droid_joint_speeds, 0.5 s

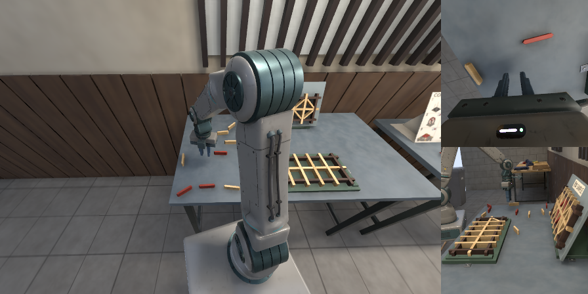R joints 1 16 11 118 -4 46 40, 475 62 78, 0 0 -100, -46 -89 0, 24. Torso joints 451. Base. Camera 0 127 622, 66 -19 -73, -28 -96 0

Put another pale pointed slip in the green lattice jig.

[-0.28, 0.29, 0.11, -0.40, -0.13, 0.15, 0.02, 0.78, 0.000, 0.000, 0.000, 0.000]
